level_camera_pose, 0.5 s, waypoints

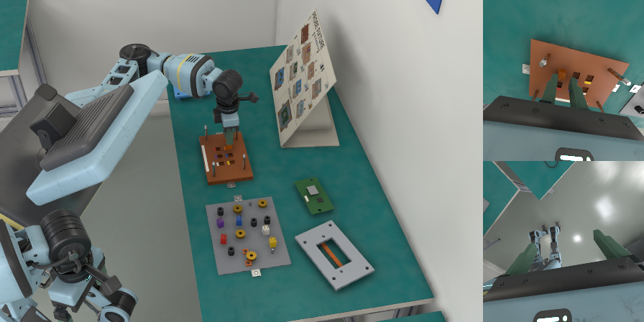R -287 990 620, 0 100 0, -29 0 -96, 110. L -35 1273 1408, 1 100 0, 18 0 -98, 23. Base. Camera 1337, 0 70 72, 100 0 0
R428748405500600500471500404110 L491818602501600500518500402023 B500500500

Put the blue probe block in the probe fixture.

L494810579500600500513500401026
